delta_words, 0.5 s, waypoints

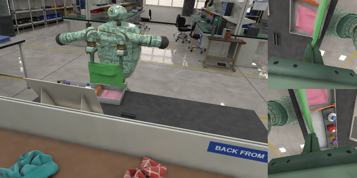R -279 481 1364, -1 100 0, -17 0 -99, 2. L -62 479 1327, -1 100 0, 16 0 99, 7. Base. Camera 1531, 3 45 89, 100 -7 0

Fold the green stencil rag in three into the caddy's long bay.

R right 0 tipaway 0 close 2 L right 0 tipaway 0 close 3 B491384506
